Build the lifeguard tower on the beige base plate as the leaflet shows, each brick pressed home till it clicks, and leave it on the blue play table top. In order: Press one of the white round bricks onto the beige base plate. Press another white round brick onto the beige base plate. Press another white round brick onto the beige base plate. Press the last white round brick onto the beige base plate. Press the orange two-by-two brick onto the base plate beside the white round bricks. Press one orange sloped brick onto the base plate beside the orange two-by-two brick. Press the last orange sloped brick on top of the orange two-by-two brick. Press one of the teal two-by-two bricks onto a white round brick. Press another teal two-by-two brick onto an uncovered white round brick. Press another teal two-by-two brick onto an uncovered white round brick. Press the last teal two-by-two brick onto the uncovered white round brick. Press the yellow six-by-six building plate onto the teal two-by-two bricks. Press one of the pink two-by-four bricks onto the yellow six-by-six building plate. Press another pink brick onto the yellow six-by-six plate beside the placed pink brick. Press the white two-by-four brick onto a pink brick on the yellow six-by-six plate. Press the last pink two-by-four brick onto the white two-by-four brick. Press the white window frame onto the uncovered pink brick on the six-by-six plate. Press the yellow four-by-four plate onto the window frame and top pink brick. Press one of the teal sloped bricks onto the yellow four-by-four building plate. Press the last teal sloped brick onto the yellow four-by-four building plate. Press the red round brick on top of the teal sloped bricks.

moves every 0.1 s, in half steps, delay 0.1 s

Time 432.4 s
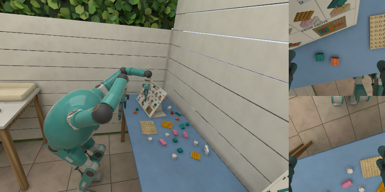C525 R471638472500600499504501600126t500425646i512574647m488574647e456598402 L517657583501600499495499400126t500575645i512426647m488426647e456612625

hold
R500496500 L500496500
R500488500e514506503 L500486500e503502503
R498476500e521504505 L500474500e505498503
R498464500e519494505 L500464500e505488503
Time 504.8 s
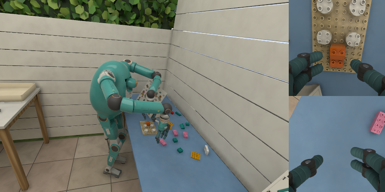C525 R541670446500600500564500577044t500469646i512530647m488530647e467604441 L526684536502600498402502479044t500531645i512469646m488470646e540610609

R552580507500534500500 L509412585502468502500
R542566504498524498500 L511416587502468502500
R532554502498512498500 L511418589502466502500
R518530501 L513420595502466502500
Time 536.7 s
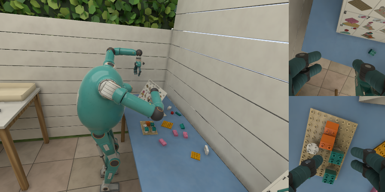C525 R530679535502600502583497556044t500469646i512530647m488530646e529628459 L491625660500600500551500414050t500534645i512467646m488467646e416571661

R469470563498428499500
R467478566498428499500
R466486568498428499500
R466492568497428501500
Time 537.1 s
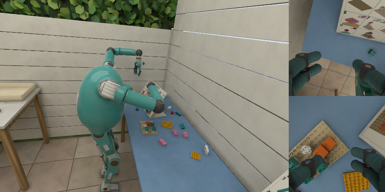C525 R523673549502600501542498591044t500469646i512530647m488530646e531622473 L491625660500600500551500414050t500534645i512467646m488467646e416571661

R466494568500428500500
R466496568500430500500
R464498567500428500500
R464502567500428500500
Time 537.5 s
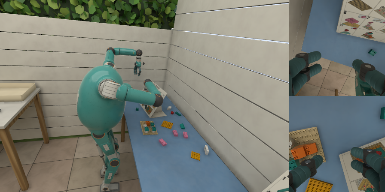C525 R516672564501600501490500599044t500469646i512530647m488530646e530618489 L491625660500600500551500414050t500534645i512467646m488467646e416571661

R466504568500430500500
R465506570500428500500
R464508567501428498500
R464510567501428498500
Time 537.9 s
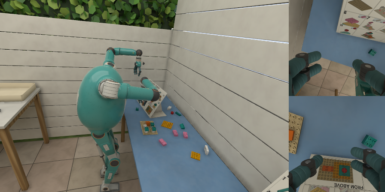C525 R508673579500600500441500580044t500469646i512530647m488530646e525616504 L491625660500600500551500414050t500534645i512467646m488467646e416571661

R467514566500428500500
R466524564500428500500
R469532559501428498500
R473542552501430498500
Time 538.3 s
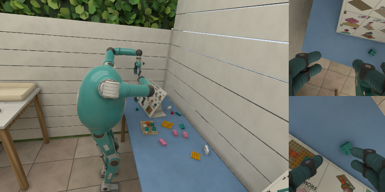C525 R501677593500600500408500539044t500469646i512530647m488530646e517614518 L491625660500600500551500414050t500534645i512467646m488467646e416571661

R477550540500436500500
R487556523500452500500e471516523
R495554509503470499500
R499534502503486499500
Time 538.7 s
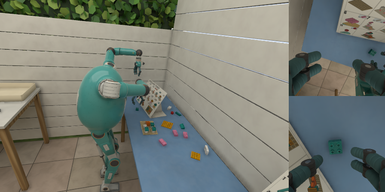C525 R497688600500600499400500499044t500469646i512530647m488530646e508617527 L491625660500600500551500414050t500534645i512467646m488467646e416571661

hold
hold
R500500500
R502504501
R504526500
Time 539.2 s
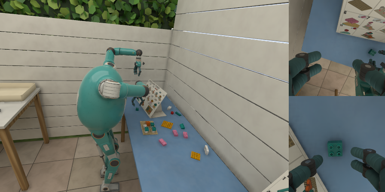C525 R497691600500600500400500495044t500469646i512530647m488530646e507619527 L491625660500600500551500414050t500534645i512467646m488467646e416571661

R505548498500502500500
R504552500
R502542501t500505500i500495500m500496501
R500524500t500506500
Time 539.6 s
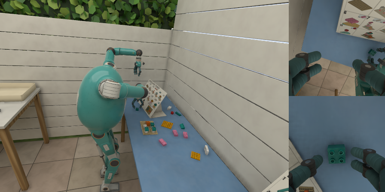C525 R498699600500600500400500496044t500469646i512530647m488530646e505623528 L491625660500600500551500414050t500534645i512467646m488467646e416571661

Rt500506500i500495500m500495500
Rt500506500i500495500m500494500
Rt500506500i500495500m500494500
Rt500506500i500495500m500494500
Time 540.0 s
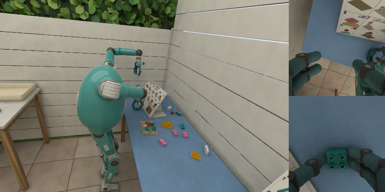C525 R498702600500600500400500496032t500476646i512524647m488525647e503625528 L491625660500600500551500414050t500534645i512467646m488467646e416571661

Rt500502499i500499499m500498499
Rt500508497i500494498m500494498
Rt500515494i500489496m500489496
Rt500518493i500486496m500486496
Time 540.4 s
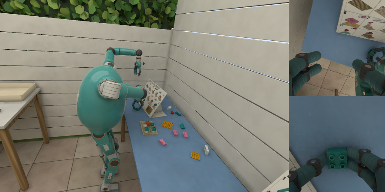C525 R498702600500600500400500496028t500478646i512523647m488523647e503625528 L491625660500600500551500414050t500534645i512467646m488467646e416571661

R500496500
R501468498m500486496
R504438489
R509424459499496502500
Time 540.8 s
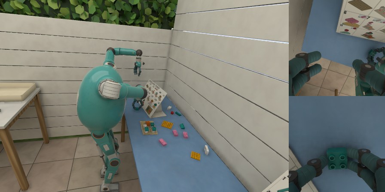C525 R498699600500600500400500496026t500479645i512522646m488522647e505624527 L491625660500600500551500414050t500534645i512467646m488467646e416571661

R517426429e576460435
R522436407500496500500
R525450395500494500500
R526466388499494502500
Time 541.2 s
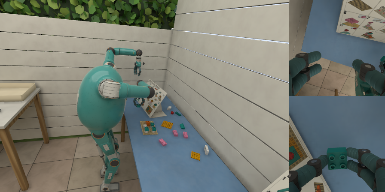C525 R502684587501600501400501494026t500479645i512522646m488522647e519616515 L491625660500600500551500414050t500534645i512467646m488467646e416571661

R527476387497496501500
R527484387497496501500
R526490384499494502500
R527498382499494502500
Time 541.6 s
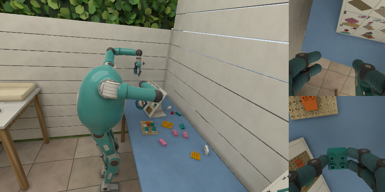C525 R507678563501600501401501490026t500479645i512522646m488522647e531613492 L491625660500600500551500414050t500534645i512467646m488467646e416571661

R528504385497494501500
R528514389497496501500
R526522393499496502500
R521536409499496502500
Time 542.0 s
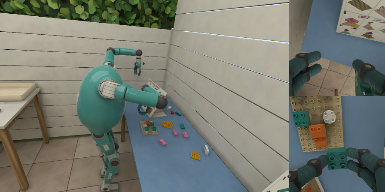C525 R513678538500600501401501486026t500479645i512522646m488522647e534612467 L491625660500600500551500414050t500534645i512467646m488467646e416571661

R517546429497496501500
R508552461
R502550488
R500532500
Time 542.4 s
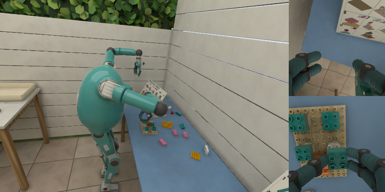C525 R517687523500600500401500484026t500479645i512522646m488522647e532615451 L491625660500600500551500414050t500534645i512467646m488467646e416571661

hold
hold
R500500500
Rt500520492i500484495m500484495
R505500503t500522491i500482494m500482494
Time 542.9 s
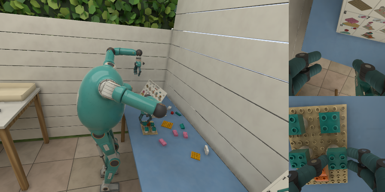C525 R517692523500600500401500484026t500479645i512522646m488522647e531617452 L491625660500600500551500414050t500534645i512467646m488467646e416571661

R509500508501500503500t500523490m500482493
R511508509
R508516507
R503516504
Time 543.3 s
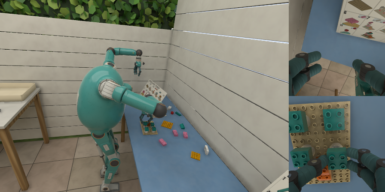C525 R518693524498600500401498484025t500479645i512522646m488522646e531617452 L491625660500600500551500414050t500534645i512467646m488467646e416571661

R501510503
R500508500
R500510500
R500512500
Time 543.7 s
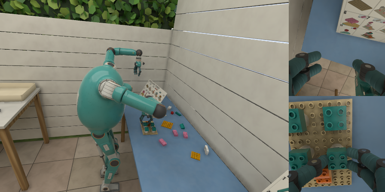C525 R518695524498600500401498484025t500479645i512522646m488522646e531619453 L491625660500600500551500414050t500534645i512467646m488467646e416571661

R499516497
R499520497
R499520497
hold
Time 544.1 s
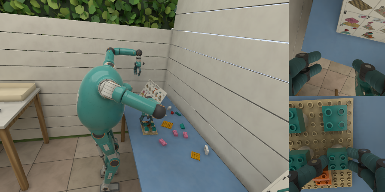C525 R519696525499600500401499483025t500480645i512522646m488522646e531620453 L491625660500600500551500414050t500534645i512467646m488467646e416571661

hold
R499508497
R500502500t500517493i500486496m500486496
R500502500500500500500t500506498i500495499m500495499
R500502500t500499500i500501500m500501500
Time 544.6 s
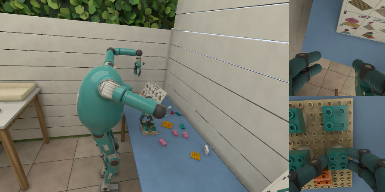C525 R519696525498600500401498483026t500479645i512522646m488522646e531620453 L491625660500600500551500414050t500534645i512467646m488467646e417572661

Rt500498500i500502500m500502500
R500502500t500497500i500503500m500503500
Rt500496500i500504500m500504500
Rt500492500i500506500m500506500
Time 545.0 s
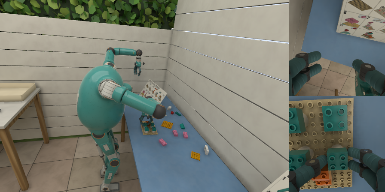C525 R519696525499600500401499483032t500476645i512525647m488525646e531620453 L491625660500600500551500414050t500534645i512467646m488467646e416571661

Rm500504500
hold
Ri500501500
R500496500
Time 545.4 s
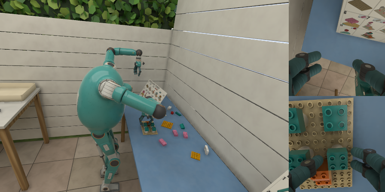C525 R519696524499600500401499483044t500469645i512530647m488530646e531620453 L491625660500600500551500414050t500534645i512467646m488467646e416571661

R500470500
R506440501500504500500e510458499
R533430511500514500500
R566436521498524499500t500495500i500505500m500505500
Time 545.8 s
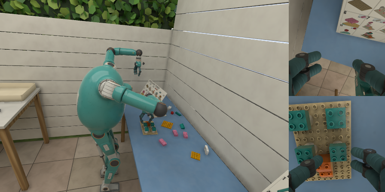C525 R520688525499600500401499486044t500469645i512530647m488530646e532616453 L491625660500600500551500414050t500534645i512467646m488467646e416571661

R589454529498528499500t500487500i500513500m500514500
R599472533500530500500t500485500i500515500m500515500
R605488534500530500500
R607498535500528500500t500495500
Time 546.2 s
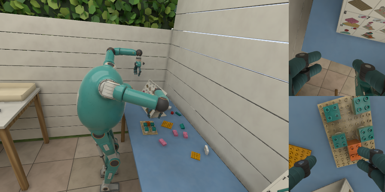C525 R539679531499600500400499507070t500456645i512543647m488543646e534609457 L491625660500600500551500414050t500534645i512467646m488467646e416571661

R606504536501528498500i500502500
R604512536499530497500
R597524532499528497500
R584536526499524497500
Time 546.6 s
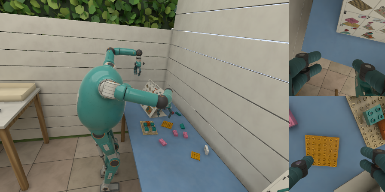C525 R561681539498600500404499528075t500453645i512546647m488545646e535610469 L491625660500600500551500414050t500534645i512467646m488467646e416571661

R555550517500518496500
R523556508502510497500
R506540501501506498500
hold
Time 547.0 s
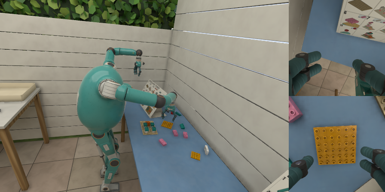C525 R571691542499600500408499539075t500453645i512546647m488545646e533616479 L491625660500600500551500414050t500534645i512467646m488467646e416571661

hold
hold
R500528500500498500500
R501552498e493520512
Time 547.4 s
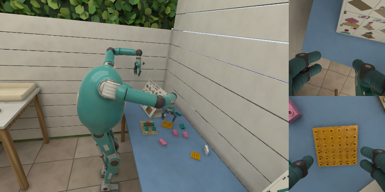C525 R571692542500600500408500540075t500453645i512546647m488545646e533617480 L491625660500600500551500414050t500534645i512467646m488467646e416571661

R498558499
R501542498t500505501i500496500m500495501
R500526500t500506501i500495500
Rt500505500i500495500m500495500
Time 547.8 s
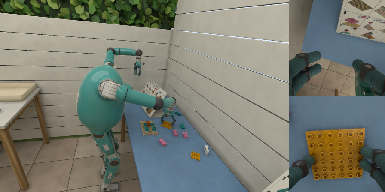C525 R571702541499600500408499539072t500455646i512545647m488545646e531621483 L491625660500600500551500414050t500534645i512467646m488467646e416571661

Rt500505500i500495500
Ri500495500m500495500
Rt500505500m500495500
Rt500505500i500495500
Rt500505500m500495500
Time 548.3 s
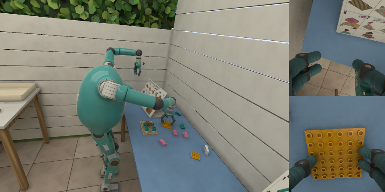C525 R571702542499600501408499539067t500459645i512543646m488543646e531622483 L491625660500600500551500414050t500534645i512467646m488467646e416571661

Rt500500499i500495500m500499500
Ri500499500
Rt500507499i500495500m500495500
Rt500513499i500490500m500490500
Rt500518498i500487499m500487499
hold
R501504498m500486499
hold
R501502498
hold
R501500498
R501496498
R501492498
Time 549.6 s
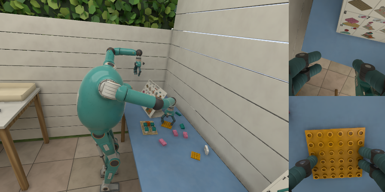C525 R571702542499600500408499539066t500460645i512543647m488543646e531622483 L491625660500600500551500414050t500534645i512467646m488467646e416571661

R500488500
R500482500
R498460499500496500500
R490438497500492500500
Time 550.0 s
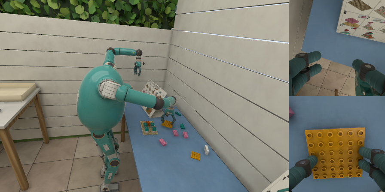C525 R571699541500600500408500539066t500460645i512543647m488543646e531620482 L491625660500600500551500414050t500534645i512467646m488467646e416571661

R466430483500484500500
R438434467500476500500
R419444457500470500500e508462417
R410454452499470502500e501464420
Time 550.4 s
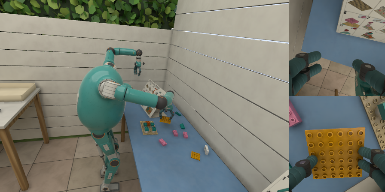C525 R562684537501600500403501526066t500460645i512543647m488543646e534613471 L491625660500600500551500414050t500534645i512467646m488467646e416571661

R407462450499470502500
R406472447499468502500
R404482446499468502500
R407496450498470503500
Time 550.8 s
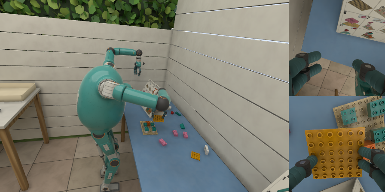C525 R542676526501600500400501503066t500460645i512543647m488543646e534607454 L491625660500600500551500414050t500534645i512467646m488467646e416571661

R424520460498474503500
R445542471499478502500
R469552485501486503500
R490548494
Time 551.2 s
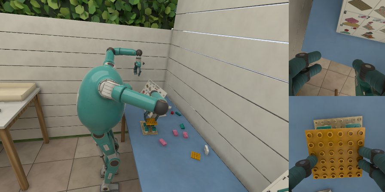C525 R528682518500600500401500485066t500460645i512543647m488543646e531608445 L491625660500600500551500414050t500534645i512467646m488467646e416571661

R498528499
R500510500
hold
hold
R499506502497498501500
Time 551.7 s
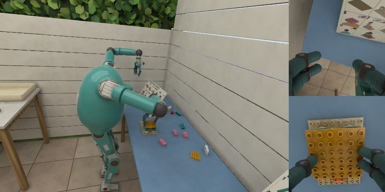C525 R527687518500600500401500484066t500460645i512543647m488543646e530612445 L491625660500600500551500414050t500534645i512467646m488467646e416571661

R499512502
R499512502499498502500
R500510500
R500510500
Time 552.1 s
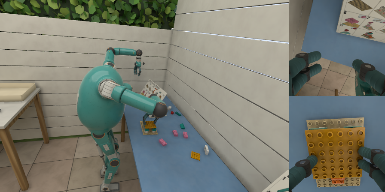C525 R527688518499600499402499482066t500460645i512543647m488543646e530613446 L491625660500600500551500414050t500534645i512467646m488467646e416571661

R500508500
hold
R500502500
hold
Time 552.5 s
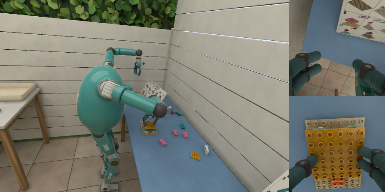C525 R527690518499600499402499482066t500460645i512543647m488543646e530614446 L491625660500600500551500414050t500534645i512467646m488467646e416571661

hold
R500504500
R500510500
R500516500
R500520500
R500526500
R498528499500500496500
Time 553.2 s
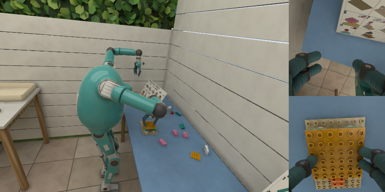C525 R527690518499600499402499482066t500460645i512543647m488543646e530614446 L491625660500600500551500414050t500534645i512467646m488467646e416571661

R498528499
R498528499500500496500
R500528500500500500500
R500530500499500506500
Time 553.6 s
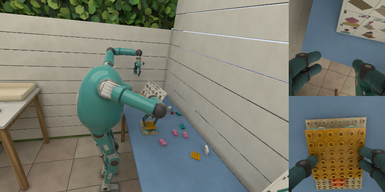C525 R527691518501600500402501482066t500460645i512543646m488543646e530614446 L491625660500600500551500414050t500534645i512467646m488467646e417571661

R500528500498500508500
R500528500498500508500
R500528500499500506500
hold
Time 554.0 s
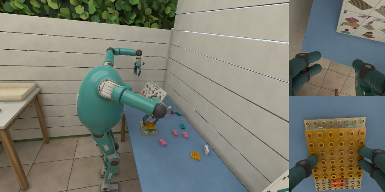C525 R528691518497600499402497482066t500461645i512544646m488544646e530615447 L491625660500600500551500414050t500534645i512467646m488467646e417571661

R497530498500500500500
R496530500500500496500
R496530500499500493500
R496528500500500491500
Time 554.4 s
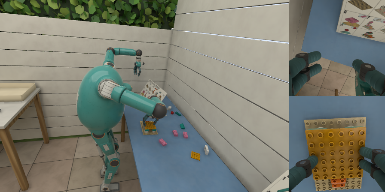C525 R528691518498600499402498482066t500460645i512544646m488544645e530615446 L491625660500600500551500414050t500534645i512467646m488467646e416571661

R498530499500500496500
R500530500500500500500
R500530500500500500500
R500530500500500500500
